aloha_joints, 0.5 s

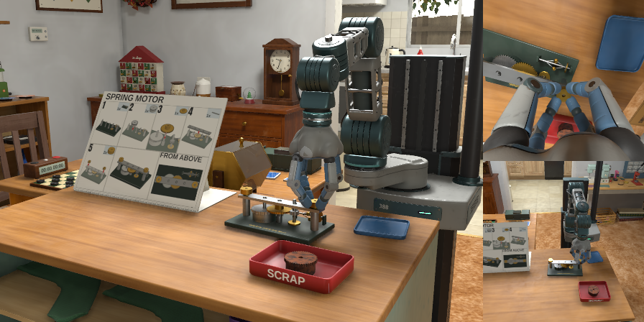R joints 22 -24 10 101 1 69 -57, 575 -51 83, 0 0 -100, 52 86 0, 19, tips 0 -19 157, 20 0 157, 0 19 157, -19 0 157. Torso joints 511. Base. Camera 1602 385 423, -84 -50 -23, -51 86 -1
[0.385, -0.421, 0.173, 1.768, 0.009, 1.199, -0.999, 0.12, 0.000, -0.019, 0.157, 0.020, 0.000, 0.157, 0.000, 0.019, 0.157, -0.019, 0.000, 0.157, 0.511, 0.000, 0.000, 0.000]

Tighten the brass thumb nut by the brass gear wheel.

[0.229, -0.195, 0.152, 1.793, 0.004, 1.201, 0.058, 0.03, 0.000, 0.005, 0.143, -0.016, 0.000, 0.134, 0.000, -0.016, 0.133, 0.014, 0.000, 0.135, 0.511, 0.000, 0.000, 0.000]
